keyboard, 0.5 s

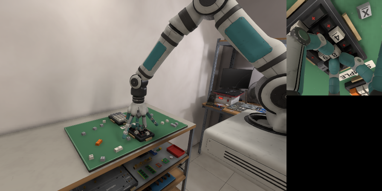R -14 378 689, 0 100 0, -64 0 77, 15, tips 0 -15 133, 102 -33 138, 9 13 133, -9 12 133, -107 -35 135. Base. Camera 415, 1 27 96, 100 -4 0

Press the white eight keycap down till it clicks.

> a1 r2 w2 z7 thumb 0 -3 0 index 6 -2 -5 middle 2 2 0 ring -3 2 0 little -4 -1 -3
